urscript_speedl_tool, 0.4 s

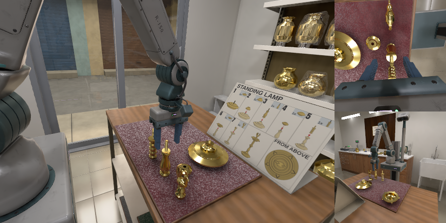R 18 303 454, 0 100 0, -85 0 -52, 62. Camera 447, 2 40 92, 100 -6 0

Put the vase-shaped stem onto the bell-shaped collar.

speedl(in_tool([0.002, 0.000, 0.126, 0.00, 0.00, 0.00]), a=5)
rq_move(111)
